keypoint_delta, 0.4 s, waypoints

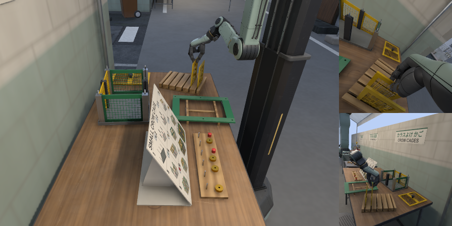R 177 552 1455, -5 100 2, -94 -5 33, 0, tips 20 44 148, 31 63 150, 9 64 149, -13 49 72. Base. Camera 737, 1 55 84, 100 -3 0

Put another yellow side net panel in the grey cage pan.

R470437481497500500505500496t503524491i497488495m499488494r500502495 B500500500
